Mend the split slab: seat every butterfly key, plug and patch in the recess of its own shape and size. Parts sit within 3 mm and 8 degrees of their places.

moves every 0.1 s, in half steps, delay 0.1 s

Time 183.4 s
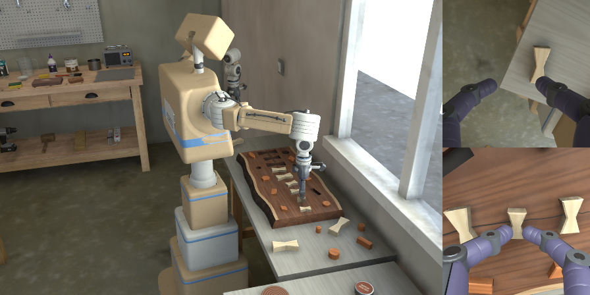C526 R573727599500600500490500401011t500487645i500515646e562633554 L510705770500600500562500422040t500529646i500472647e464619791

R498496498500544500500t500503501
R498498498500584500500t500504500i500495500
R498498498500606500500t500505500i500495500e502504502
R498498498500610500500t500505500i500495500
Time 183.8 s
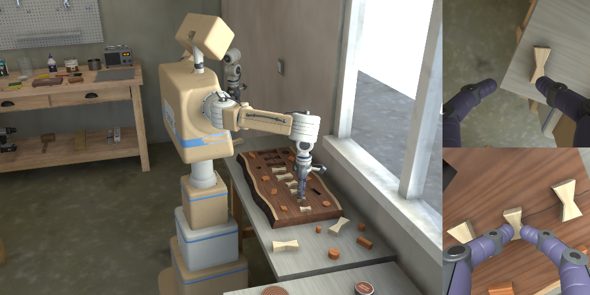C526 R573727599500600500444500417003t500491646i500510647e562634553 L510704770500600500562500422040t500529646i500472647e464619791

R498498500500610500500t500505500i500495500
R498498500500612500500t500502499i500498499
R498498500500612500500t500506497i500492496
R498500498500604500500t500504498i500493497e500504500
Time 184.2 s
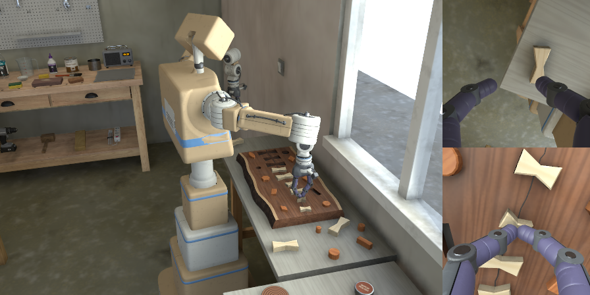C526 R573727599500600500402500480000t500494646i500508647e562635553 L510704770500600500562500422040t500529646i500472647e464619791

R497514495500568500500i500494498
R497524495
R495530495
R495534495t500507497i500489496
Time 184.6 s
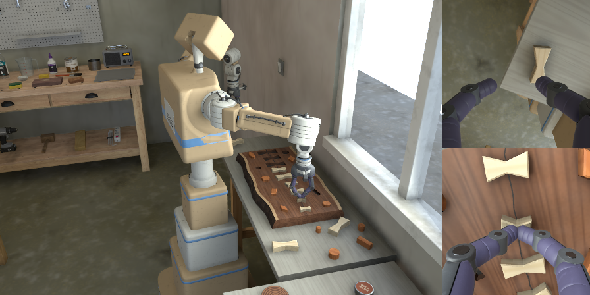C526 R573729599501600500401500511000t500495645i500507645e562636553 L509705771500600500562500422040t500529646i500472647e464619791

R495530493t500511496i500484494
Ri500483493
R495528493500500502500t500510496
hold
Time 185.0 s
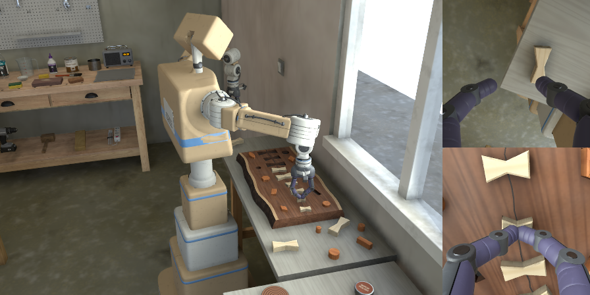C526 R573730599501600500401501511000t500496644i500507645e561637553 L509705771500600500562500422040t500529646i500472647e464619791

hold
R493504493i500484494
R495482491500498502500t500502499i500492497
R499476480500494502500t500489501i500507500
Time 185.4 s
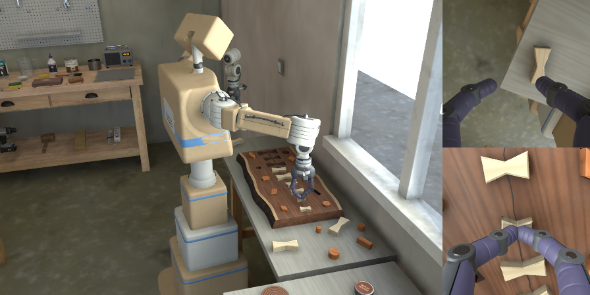C526 R573729598500600500401500511000t500495645i500507646e561636552 L510705770500600500562500422040t500529646i500472647e464619791

R505478466500490500500t500480501i500517501
R510484443500488500500t500481501i500518501
R519486426500484500500
R525490413500482500500
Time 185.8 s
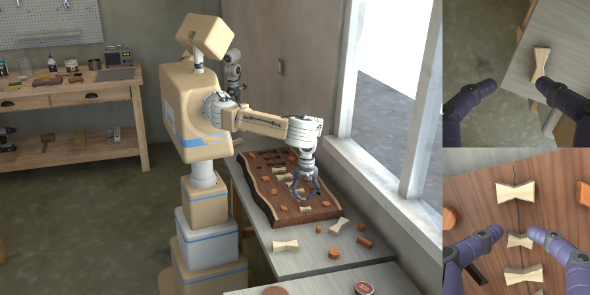C526 R576725589500600500400500503031t500475646i500523646e556634544 L509704770500600500562500422040t500529646i500472647e464619791

R526496409500482500500
R524502408500482500500
R525508411498480498500i500501500
R521520426498480498500
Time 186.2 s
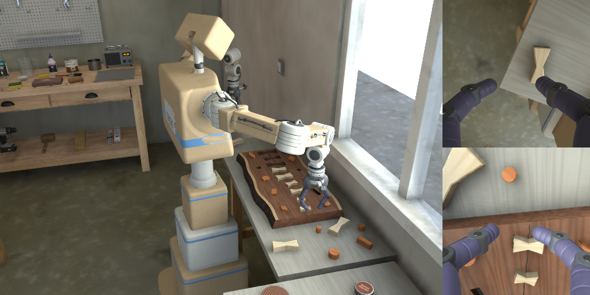C526 R582726570500600500401500489035t500474646i500525647e548634535 L510704770500600500562500422040t500529646i500472647e464619791

R514532445498482500500
R507534465500486500500
R503530480500490498500
R499516492
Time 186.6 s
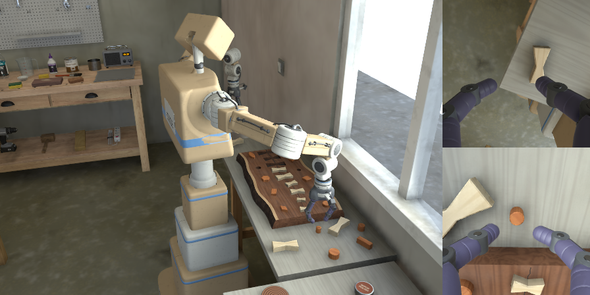C526 R584733562499600500402500479035t500474646i500526647e547636534 L510704770500600500562500422040t500529646i500472647e464619791

hold
hold
hold
R500498500
R498506500500504500500t500506500i500495500e509496507
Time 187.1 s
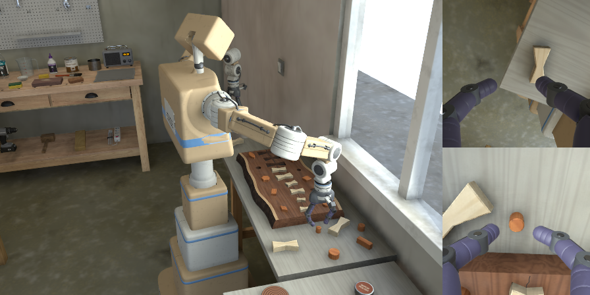C526 R584734561500600500402500479035t500474646i500526647e547637533 L510704770500600500562500422040t500529646i500472647e464619791

R496522501500512500500
R496528501500512500500t500506500i500495500
R496524501t500506500i500495500
R498514500500502500500t500506500i500495500
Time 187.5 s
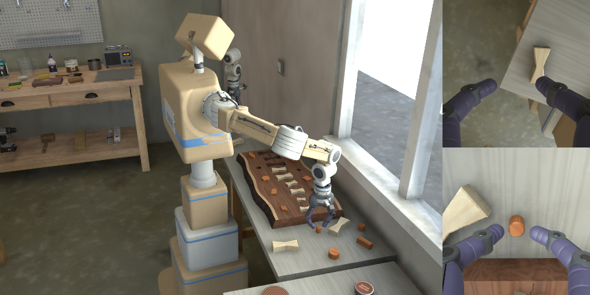C526 R584738562500600500401500485024t500480646i500521647e548638535 L510704770500600500562500422040t500529646i500472647e464619791

Rt500506500i500495500
R498500500t500506500i500495500
Rt500508497i500489496
Rt500522488i500468482
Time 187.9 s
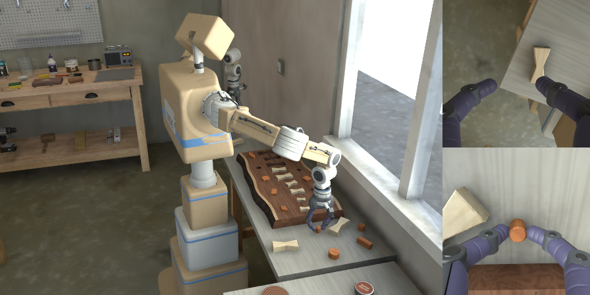C526 R584740562500600500401500485015t500486647i500518647e548638535 L510704770500600500562500422040t500529646i500472647e464619791

Rt500533477i500452465
R498488500t500536475i500450460
R498468500i500449460
R499444508
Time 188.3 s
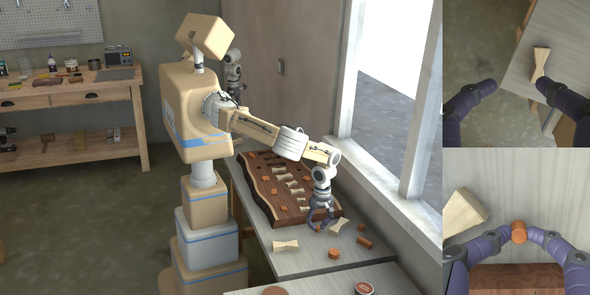C526 R584737561500600500401500485011t500489645i500516646e548637535 L510704770500600500562500422040t500529646i500472647e464619791

R497424518t500530481i500453467
R496426544500498500500t500525486i500460475
R495446572
R496468594t500528483i500456470
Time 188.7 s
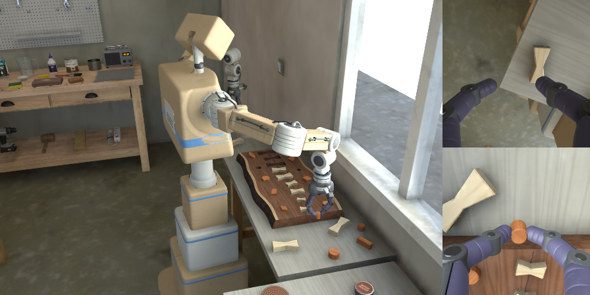C526 R584724570501600501401501484012t500488645i500517646e549633535 L510704770500600500562500422040t500529646i500472647e464619791

R497486605498498502500i500456471
R496496607t500523488i500463479e556494573 Le502502500
R494498608500498500500t500517492i500470485e555486581
R495496604t500516493i500472487e549482582
